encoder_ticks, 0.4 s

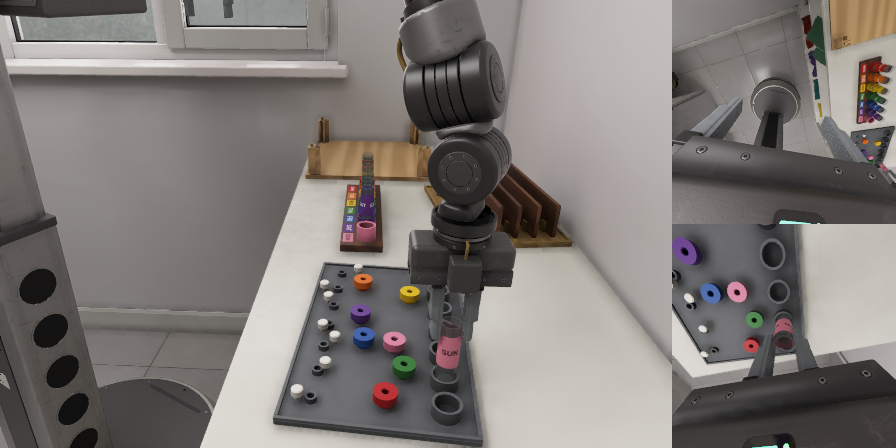R joints 36 91 -136 73 10 18 65, 26 -765 98, 0 0 -100, 47 -88 0, 26. L joints 133 -8 -134 106 -32 29 -157, 457 10 417, 0 0 -100, 0 -100 0, 110. Torso joints 909. Camera -478 -911 473, 77 47 -42, 52 -85 0
2463,3081,497,2873,2166,2250,2783,26,3558,1957,527,3259,1682,2376,257,110,909

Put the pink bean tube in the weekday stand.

2346,3183,780,3031,1990,2188,2700,0,3559,1957,527,3257,1682,2379,255,110,908
